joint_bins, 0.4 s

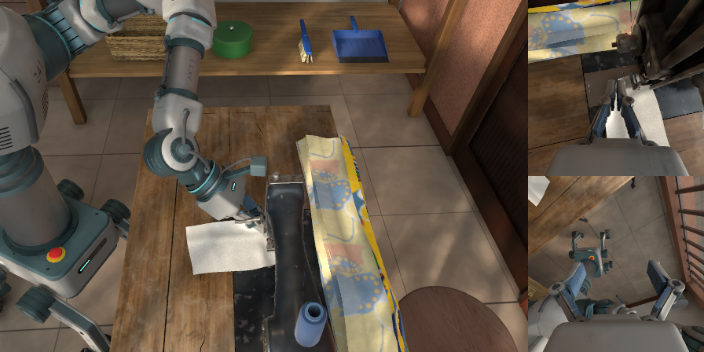R joints 164 55 -101 99 -55 115 -130, 446 -302 1017, 0 0 -100, 0 -100 0, 96. L joints 144 6 -125 97 73 -67 110, 668 22 786, 68 19 -71, 27 -96 1, 1. Torso joints 95. Camera 813 -374 1401, -24 61 -75, 91 41 4

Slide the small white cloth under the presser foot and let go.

128 128 128 128 128 128 128 255 130 137 128 137 121 135 121 33 128
